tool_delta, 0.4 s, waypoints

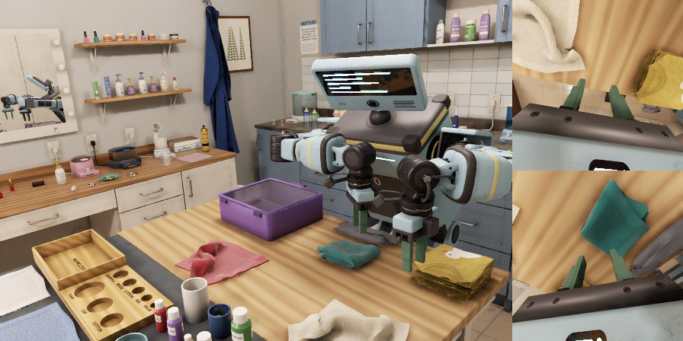R 267 493 1082, 0 100 0, -7 0 100, 45. L 326 471 821, -1 100 -1, 77 1 64, 44. Base. Camera 619, -2 27 96, 100 7 0

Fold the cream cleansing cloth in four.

R508497495500500533500 L500500500500500500500
